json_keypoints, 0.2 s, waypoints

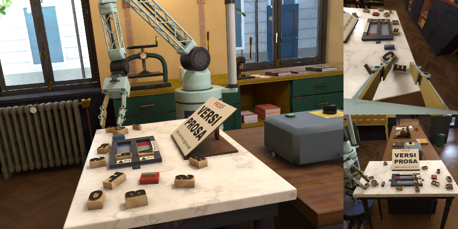R 571 -301 48, 71 13 -69, 18 -98 0, 68. Base. Camera 1707 354 356, -93 -29 -23, -28 96 -8
{"arm": {"points": [485.8, -316.6, 130.7, 563.5, -258.0, 48.0, 579.0, -344.3, 47.8]}, "base": [0.0, 0.0, 0.000]}

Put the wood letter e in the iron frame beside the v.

{"arm": {"points": [485.7, -316.2, 126.4, 563.1, -257.8, 43.2, 578.6, -344.1, 43.2]}}
